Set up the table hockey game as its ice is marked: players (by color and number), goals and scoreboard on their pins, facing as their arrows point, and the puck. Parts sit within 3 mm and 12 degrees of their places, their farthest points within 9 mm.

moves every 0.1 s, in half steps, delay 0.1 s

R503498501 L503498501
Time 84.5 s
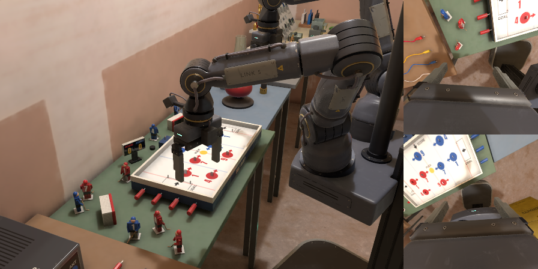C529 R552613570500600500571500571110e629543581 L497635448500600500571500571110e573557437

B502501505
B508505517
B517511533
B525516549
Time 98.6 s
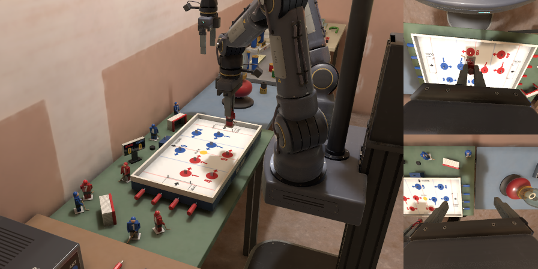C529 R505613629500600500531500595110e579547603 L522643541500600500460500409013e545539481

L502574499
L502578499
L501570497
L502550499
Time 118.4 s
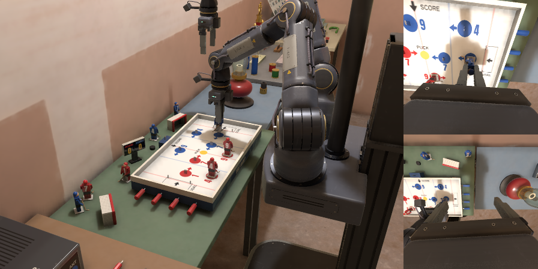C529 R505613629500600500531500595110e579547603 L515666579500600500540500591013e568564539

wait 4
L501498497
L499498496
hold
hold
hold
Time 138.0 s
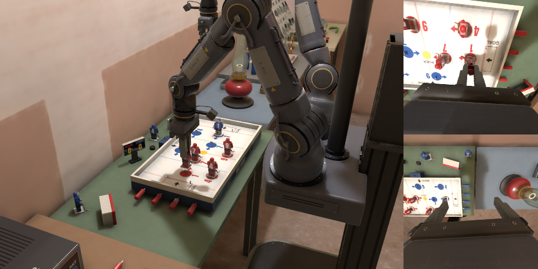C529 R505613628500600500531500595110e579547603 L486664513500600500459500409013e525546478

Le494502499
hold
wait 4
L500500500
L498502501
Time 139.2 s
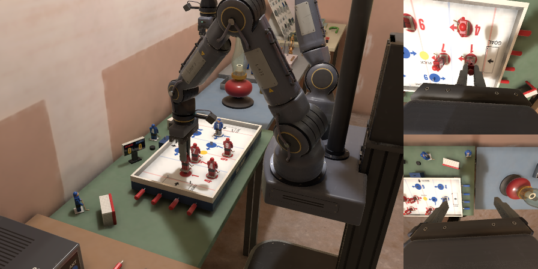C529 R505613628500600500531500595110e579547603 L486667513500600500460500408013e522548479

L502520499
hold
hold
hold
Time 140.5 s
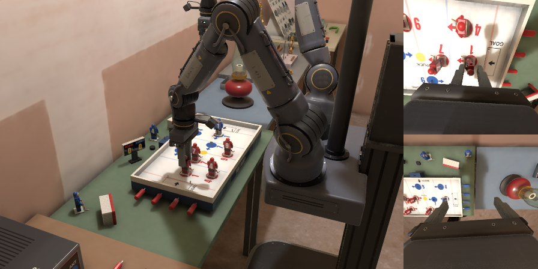C529 R505613628500600500531500595110e579547603 L486671513500600500460500408030e519550479

L499470498
L488454493500496500500
L474442486500488500504
L443450473500464500500
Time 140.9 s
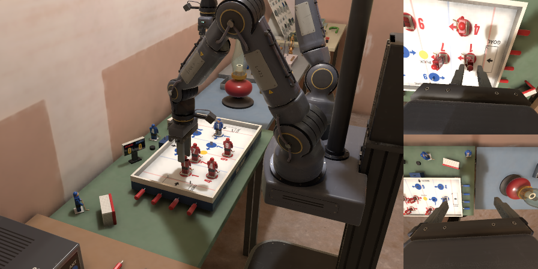C529 R505613628500600500531500595110e579547603 L485665513500600500461500408030e522548476

L418466461500438500500
L405482455500418500500
L409492457500410500500
L409496457500404500500
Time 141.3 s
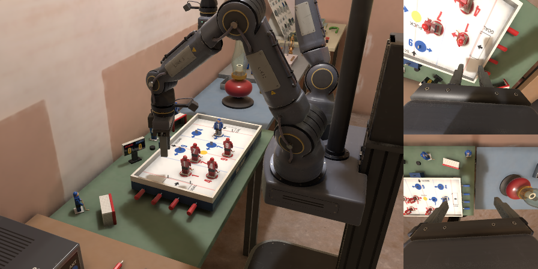C529 R505613628500600500531500595110e579547603 L469657505500600500500500400034e521548474

L409500457500404500500
L408504456499402503500e453534531
L410506459499404503500e452540532
L413506460500406500500e447548528
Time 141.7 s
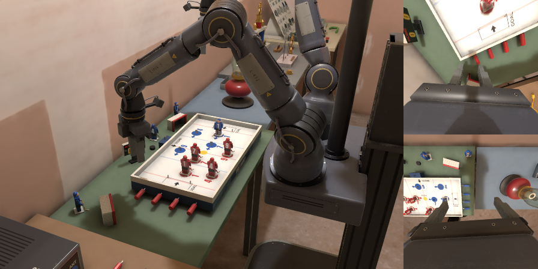C529 R505613628500600500531500595110e579547603 L449657496500600500566500425034e512555479

L412508458500406500500e443556523
L409512457500404500500e440566521
L413516460501408502500
L411522456499412503500
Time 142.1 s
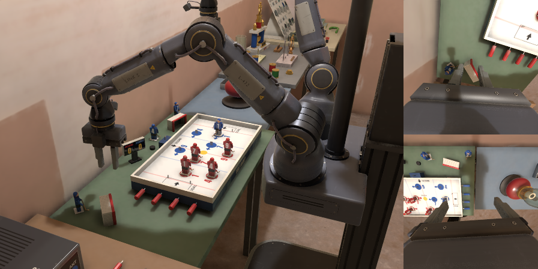C529 R505613628500600500531500595110e579547603 L430659488501600500599499486034e500566484

L412530458498422501500
L430540467500448500500
L451546477501472502500
L476538489499490503500
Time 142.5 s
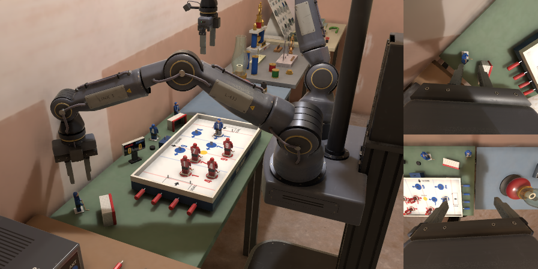C529 R505613628500600500531500595110e579547603 L412666479501600500592499540034e487586483

L493526497
L500512500
L502504499
hold
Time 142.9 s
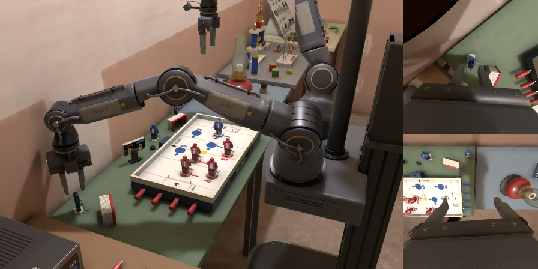C529 R505613628500600500531500595110e579547603 L409673478500600500590500544034e484593482

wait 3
L503498501
L504498502
hold
hold
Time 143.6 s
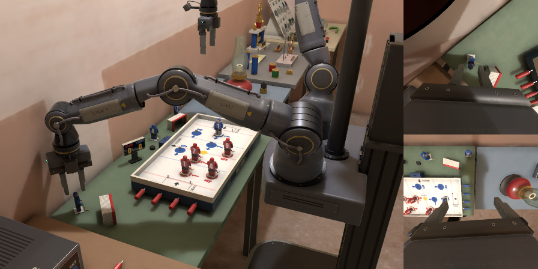C529 R505613628500600500531500595110e579547603 L409673478500600500590500544034e484593482

hold
L504508499
L504520499
L504528499
L503528501
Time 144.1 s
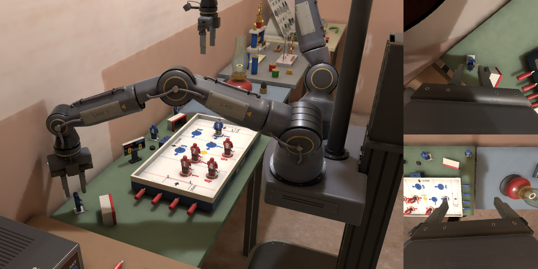C529 R505613628500600500531500595110e579547603 L409676478500600500590500544034e484594483

L503520501
L503512501500502500466
L503506501
hold
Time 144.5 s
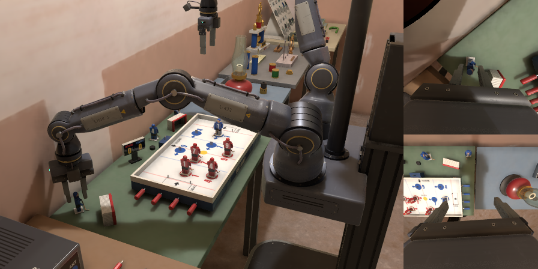C529 R505613628500600500531500595110e579547603 L409680478500600500590500543034e483596483

hold
hold
hold
L503494501
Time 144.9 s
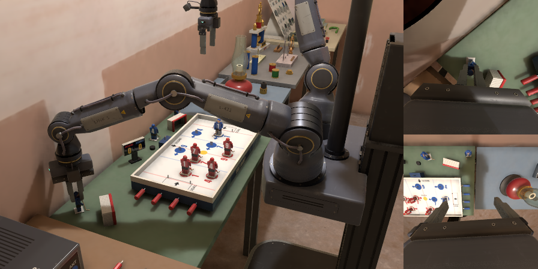C529 R505613628500600500531500595110e579547603 L409680478500600500590500543013e483596483

L503484501
L506466501
L514440510500508500500
L528420524500522500500
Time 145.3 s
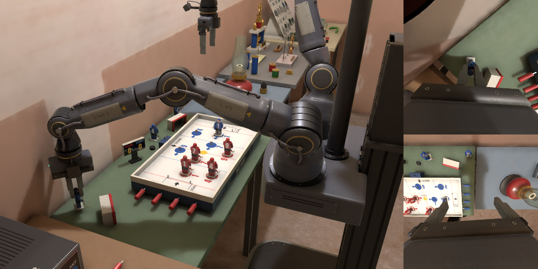C529 R505613628500600500531500595110e579547603 L409676479500600500590500543013e484594483

L551416550500546500500
L570428569500568500500e556404530
L583446581500586500500e562412528
L588462585500594500500e560424518
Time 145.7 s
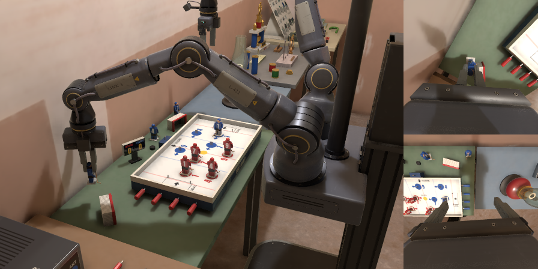C529 R505613628500600500531500595110e579547603 L421660490499600500600501505013e493576487

L589474587499598498500e554438509
L590480589499598498500e550446507
L590488589500598500500e545458506
L589492587502596499500e539466505
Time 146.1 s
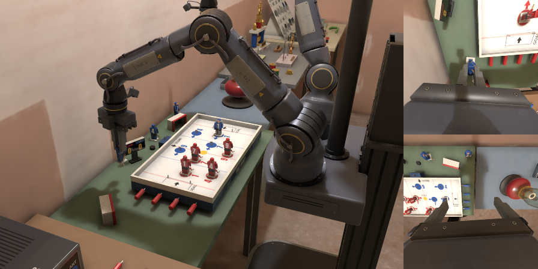C529 R505613628500600500531500595110e579547603 L440655509499600500578500438013e506561489

L590494589502598499500
L590496589500598500500
L592500590500598500500
L589504587500592500500
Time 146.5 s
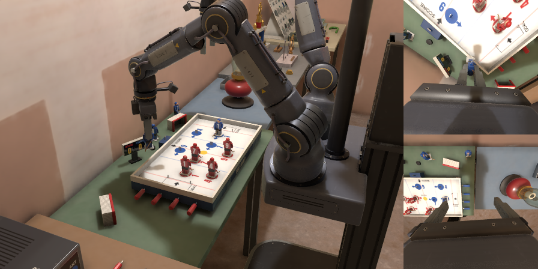C529 R505613628500600500531500595110e579547603 L459654528499600500517500401013e514555490

L589512587500580500500
L582520580500562500500
L563530562502538499500
L542540542502518499500e498514537
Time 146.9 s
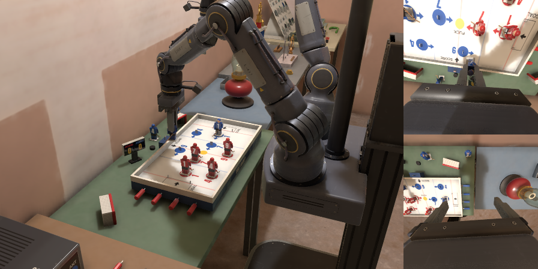C529 R505613629500600500531500595110e579547603 L476658546499600500464500407013e516554495

L521536517
L508528504
L501516497
L501510497500500500500
